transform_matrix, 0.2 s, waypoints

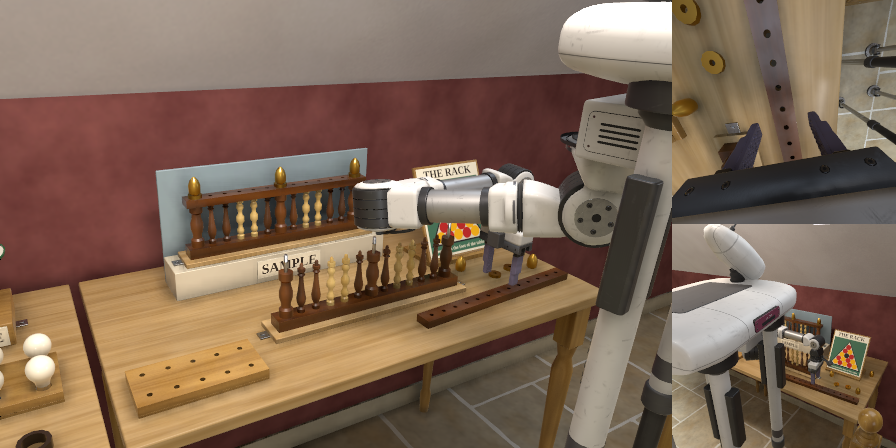R 505 -206 69, 0 0 -100, -100 9 0, 64. Base. Camera -121 853 635, 70 -61 -36, -65 -76 3
matrix: -0.091 -0.996 0.001 0.505 -0.996 0.091 -0.001 -0.206 0.001 -0.001 -1.000 0.069; gripper: 0.064
base: 0.000 0.000 0.000

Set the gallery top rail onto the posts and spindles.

matrix: -0.134 -0.991 0.004 0.505 -0.991 0.134 -0.006 -0.209 0.005 -0.005 -1.000 0.065
